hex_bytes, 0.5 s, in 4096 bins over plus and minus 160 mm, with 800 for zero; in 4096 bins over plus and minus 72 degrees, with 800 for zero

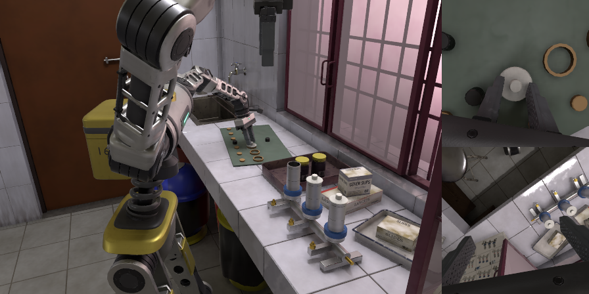R 81 110 689, 0 100 0, 6 0 100, 110. L 116 643 1539, 25 96 -16, -54 0 -84, 30. Base. Camera 1506, -1 40 92, 100 4 0

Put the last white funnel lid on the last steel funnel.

8008008008008008000008397FE746800800800E9A800800800
